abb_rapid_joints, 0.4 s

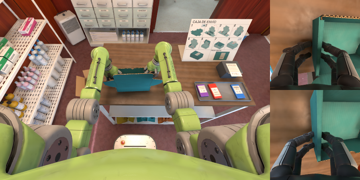R joints -5 5 59 33 52 -118 -46, 568 -103 46, 0 21 -98, -4 98 21, 2, tips 19 -7 144, 18 11 146, -18 12 145, -18 -7 144. L joints -2 -11 84 20 48 -111 131, 528 133 50, 1 -20 -98, 5 -98 20, 21, tips 19 19 146, 18 -18 145, -18 -18 145, -18 19 146. Torso joints 734. Base. Head 0 63. Camera 95 0 741, 45 0 -89, 0 -100 0
T_ROB_R: MoveAbsJ [-5.1,5.4,58.6,33.0,51.6,-117.9,-46.1], vmax, fine, tool0;
T_ROB_R: g_MoveTo 2.3;
T_ROB_R: Set_thumb [18.5,-7.0,144.3];
T_ROB_R: Set_index [18.4,11.4,145.8];
T_ROB_R: Set_middle [-18.4,11.8,145.0];
T_ROB_R: Set_ring [-18.4,-6.9,144.3];
T_ROB_L: MoveAbsJ [-1.9,-11.3,83.9,19.8,47.8,-111.4,131.2], vmax, fine, tool0;
T_ROB_L: g_MoveTo 20.9;
T_ROB_L: Set_thumb [18.6,19.2,145.8];
T_ROB_L: Set_index [18.4,-17.6,145.2];
T_ROB_L: Set_middle [-18.4,-18.3,145.3];
T_ROB_L: Set_ring [-18.4,18.5,145.9];
Set_torso [734.4];
Set_base [0.0,0.0,0.0];
Set_head [0.0,62.9];

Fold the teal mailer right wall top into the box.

T_ROB_R: MoveAbsJ [-5.2,5.1,58.3,32.4,51.1,-116.9,-46.5], vmax, fine, tool0;
T_ROB_R: g_MoveTo 0.0;
T_ROB_R: Set_thumb [18.5,21.5,125.9];
T_ROB_R: Set_index [18.4,-33.7,111.9];
T_ROB_R: Set_middle [-18.4,-30.7,114.1];
T_ROB_R: Set_ring [-18.4,31.9,115.1];
T_ROB_L: MoveAbsJ [-2.9,-10.0,86.5,24.3,53.1,-124.5,140.8], vmax, fine, tool0;
T_ROB_L: g_MoveTo 0.0;
T_ROB_L: Set_thumb [18.6,7.3,141.5];
T_ROB_L: Set_index [18.4,-4.3,140.5];
T_ROB_L: Set_middle [-18.4,-5.6,140.4];
T_ROB_L: Set_ring [-18.4,-0.7,138.4];
Set_torso [730.0];
Set_base [0.0,0.1,0.0];
